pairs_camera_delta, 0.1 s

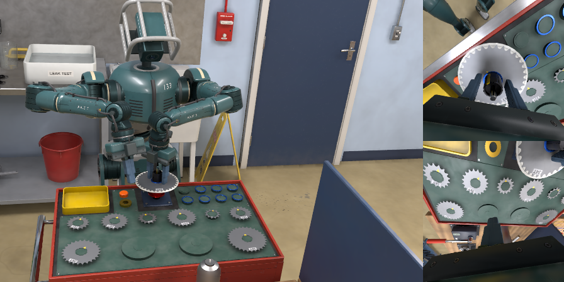R -245 116 1469, 15 98 14, 80 -20 56, 0. L -187 126 1659, -9 90 43, 85 29 -44, 51. Base. Camera 1898, 9 -90 -43

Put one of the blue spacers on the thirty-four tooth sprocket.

R: position x=+40 y=+20 z=-34 rotation rx=-3.2 ry=-1.0 rz=-3.2 grip=+1 | L: position x=+1 y=-6 z=-3 rotation rx=+0.0 ry=+0.0 rz=+0.1 grip=+1 | base forward=+0 left=+0 turn_left=+0.0
